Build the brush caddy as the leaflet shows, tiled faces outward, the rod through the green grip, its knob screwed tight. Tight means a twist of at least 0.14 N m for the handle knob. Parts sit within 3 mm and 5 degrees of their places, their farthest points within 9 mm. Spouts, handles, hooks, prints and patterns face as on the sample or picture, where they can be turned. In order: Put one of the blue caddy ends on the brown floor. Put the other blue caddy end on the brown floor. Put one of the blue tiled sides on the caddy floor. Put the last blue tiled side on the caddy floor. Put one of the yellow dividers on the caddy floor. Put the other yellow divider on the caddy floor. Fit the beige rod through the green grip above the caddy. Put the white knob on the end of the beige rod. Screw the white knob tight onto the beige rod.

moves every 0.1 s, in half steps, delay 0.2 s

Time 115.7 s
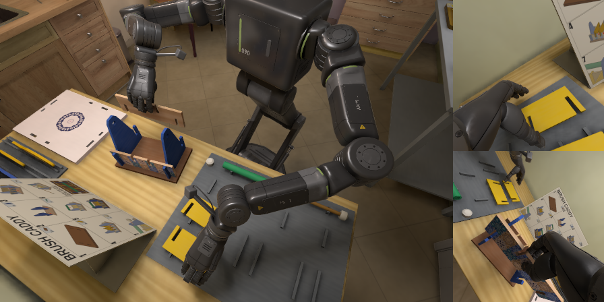C556 R436627380480598507492505400002t515537624i520556626m503552624r488549621l472552609e414595470 L482659272483598508549502587096t515512623i521397625m504395625r487395622l472397602e578601311

hold
hold
hold
hold
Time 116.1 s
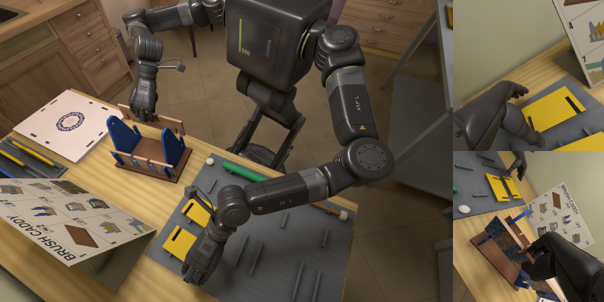C556 R435634378480598506491505400002t515537624i520556626m503552624r488549621l472552609e414598470 L482659272483598508549502587096t515512623i521397625m504395625r487395622l472397602e578601311

hold
R503496500 L500500500
hold
L501498501
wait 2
R497508494497496497500
R496520487497494494500
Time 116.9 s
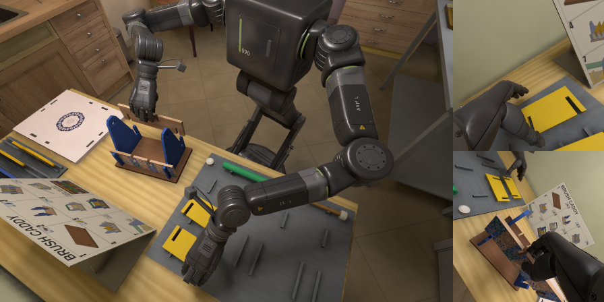C556 R435634378480598506491505400002t515537624i520556626m503552624r488549621l472552609e414598470 L482659272483598508549502587096t515512623i521397625m504395625r487395622l472397602e578601311

R496524490499494496500e501504501
R497520494
hold
R501502501
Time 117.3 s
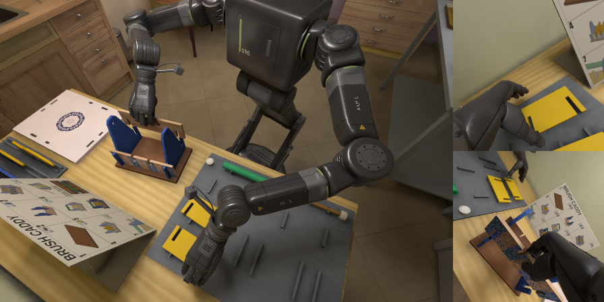C556 R434637376483598505495504400002t515537624i520556626m503552624r488549621l472552609e414599470 L482659272483598508549502587096t515512623i521397625m504395625r487395622l472397602e578601311

hold
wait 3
R501500504
R501504504 L501498501
R501508501
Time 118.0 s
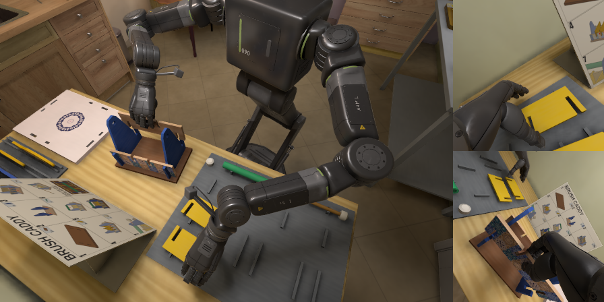C556 R434639375483598504495503400002t515537624i520556626m503552624r488549621l472552609e415600470 L482659272483598508549502587096t515512623i521397625m504395625r487395622l472397602e578601311

R501508501
R501508501
R501510501
R501510501
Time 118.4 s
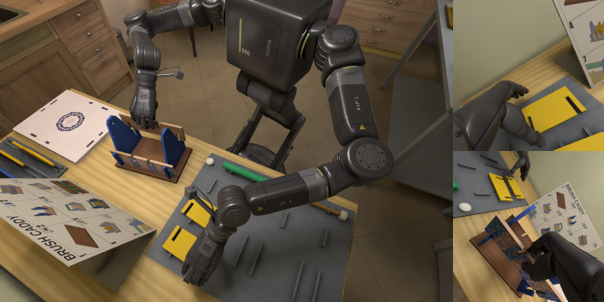C556 R434641375483598504495503400002t515537624i520556626m503552624r488549621l472552609e415600471 L482659272483598508549502587096t515512623i521397625m504395625r487395622l472397602e578601311

R501508501
R501508501
R501510501t498537480m502489494r501495497
R503510503
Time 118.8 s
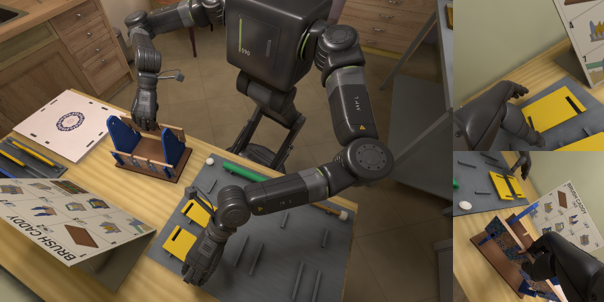C556 R434643375483598504495503400002t515537624i520556626m503552624r488549621l472552609e415601471 L482659272483598508549502587096t515512623i521397625m504395625r487395622l472397602e578601311

R501508501
R501508501
R501508501
R501510501
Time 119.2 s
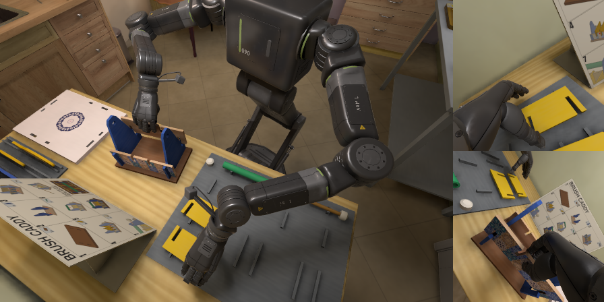C556 R434646376483598504495504400002t514537624i520556626m502552624r488549621l472552609e415602471 L482659272483598508549502587096t515512623i521397625m504395625r487395622l472397602e578601311

R501510501
R501510501
R501508501
R501508501
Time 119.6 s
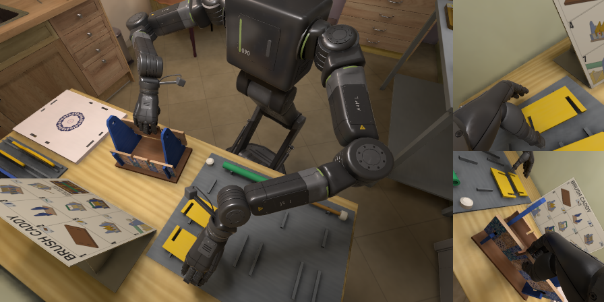C556 R434648375483598504495503400002t514537624i520556626m502552624r488549621l472552609e416603471 L482659272483598508549502587096t515512623i521397625m504395625r487395622l472397602e578601311

R501510501
R501510501
R501510501
R500512503
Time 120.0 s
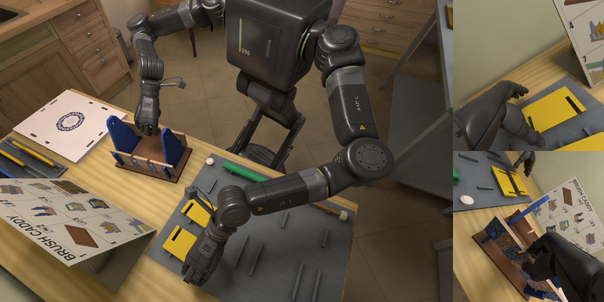C556 R434650375483598504495503400002t514537624i520556626m502552624r488549621l472552609e416604472 L482659272483598508549502587096t515512623i521397625m504395625r487395622l472397602e578601311

R499514501
R497516503501500499500m503488494r500496498
R497518503
R497498503500500500500
